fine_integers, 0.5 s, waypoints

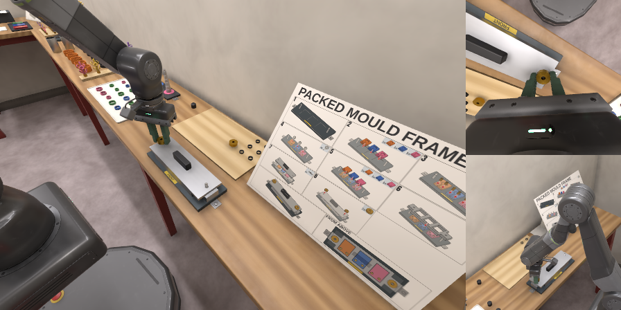R 449 6 60, 0 0 -100, -42 91 0, 27. Camera 193 -479 482, 57 44 -69, 63 -78 2
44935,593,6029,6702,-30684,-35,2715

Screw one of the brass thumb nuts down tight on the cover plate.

44848,591,6012,8309,-30263,-41,4215
